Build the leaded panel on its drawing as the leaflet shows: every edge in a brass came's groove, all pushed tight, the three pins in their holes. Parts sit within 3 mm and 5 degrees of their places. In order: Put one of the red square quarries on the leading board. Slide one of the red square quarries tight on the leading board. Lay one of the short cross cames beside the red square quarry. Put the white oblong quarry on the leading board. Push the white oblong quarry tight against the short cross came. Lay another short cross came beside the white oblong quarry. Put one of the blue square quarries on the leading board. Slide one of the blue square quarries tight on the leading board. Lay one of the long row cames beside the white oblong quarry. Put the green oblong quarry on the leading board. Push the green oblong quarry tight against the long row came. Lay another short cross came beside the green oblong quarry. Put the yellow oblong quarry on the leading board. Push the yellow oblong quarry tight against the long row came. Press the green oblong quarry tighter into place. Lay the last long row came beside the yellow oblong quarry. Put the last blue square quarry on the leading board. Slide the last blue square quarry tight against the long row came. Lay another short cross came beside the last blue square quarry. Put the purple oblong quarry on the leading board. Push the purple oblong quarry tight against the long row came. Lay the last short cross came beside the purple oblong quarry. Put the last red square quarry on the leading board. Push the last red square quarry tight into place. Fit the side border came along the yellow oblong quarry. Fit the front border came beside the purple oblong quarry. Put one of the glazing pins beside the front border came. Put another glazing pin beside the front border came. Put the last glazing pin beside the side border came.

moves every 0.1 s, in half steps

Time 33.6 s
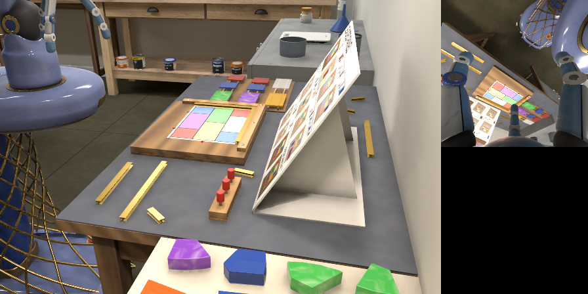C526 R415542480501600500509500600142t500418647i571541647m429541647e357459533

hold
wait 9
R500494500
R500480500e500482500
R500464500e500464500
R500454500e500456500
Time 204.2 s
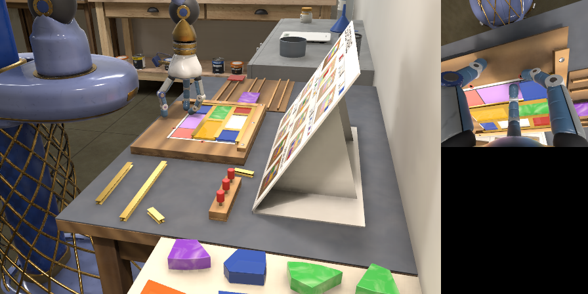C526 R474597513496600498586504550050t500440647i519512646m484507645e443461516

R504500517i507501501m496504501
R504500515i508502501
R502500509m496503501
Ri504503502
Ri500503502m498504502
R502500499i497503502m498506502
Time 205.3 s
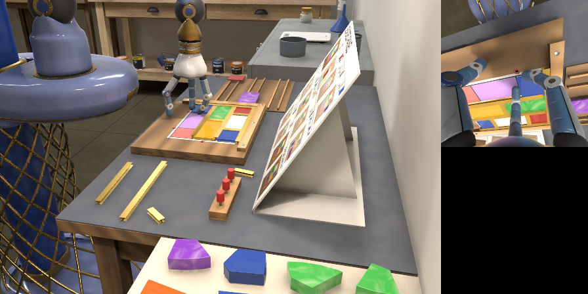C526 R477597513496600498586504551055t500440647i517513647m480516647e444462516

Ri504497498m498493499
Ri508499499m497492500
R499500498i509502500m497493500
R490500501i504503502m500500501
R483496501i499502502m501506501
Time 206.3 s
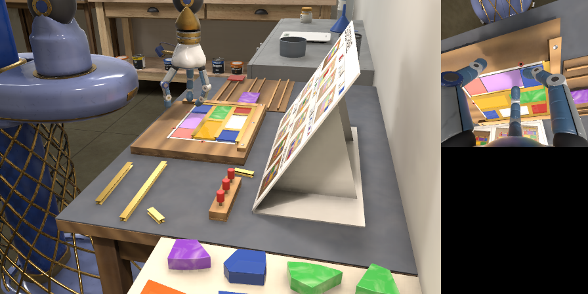C526 R478590511496600498586504550057t500440647i522512647m479514647e439458515

R505498496
R500498500
hold
Rt500507500i517510501m483510501
Rt500501500i525515501m474514501
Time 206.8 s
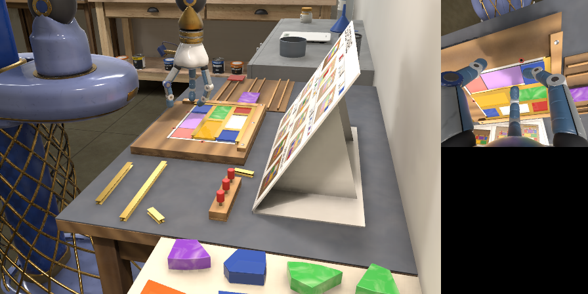C526 R478590510496600498586504550060t500442647i525514647m476515647e439458515

Rt500494500i525515501m474514501
Rt500487500i526515499m474515499
Rt500484500i521512498m478512498
Rt500482499i517510499m481511498
Rt500488500i514508499m490506499
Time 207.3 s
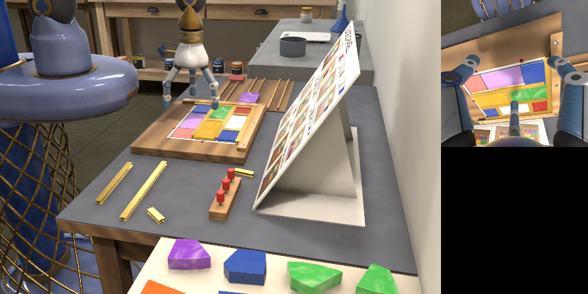C526 R478590510496600498586504550130t500425647i562536647m437536647e439458515

Rm492505499
Rt500498500
hold
Rt500501500i499499500m501499500
R500500484t500512500i494497500m507496500
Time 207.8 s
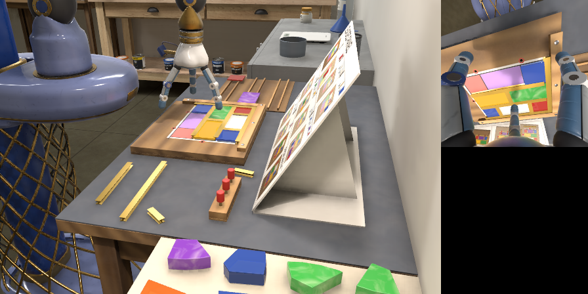C526 R478590510496600498586504550142t500418647i570541647m429541646e439458515

R497500463t500513500i490494500m511494500
R496500433502498499500t500511500i491494500m510494500
R495500405502496499500t500507500i491495500m510494500
R494500387500496500500t500505500i491495500m510494500e497506450
R494500385499496498500t500504500i491495500m510494500e497508450
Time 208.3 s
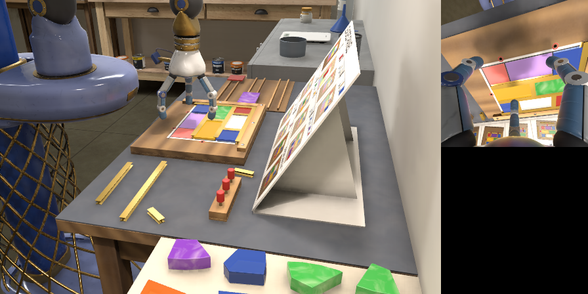C526 R477590489497600499585503552112t500435647i556532647m445532647e438459504

R493500383499496498500t500505500i491495500m510494500e495512444
R491498382502496499500t500507500i491495500m510494500e494516440
R493500383t500508500i491495500m510494500e494518440
R494500382499498498500t500508500i490494500m510494497
R494500382499496498500t500508500i490494496m510494492
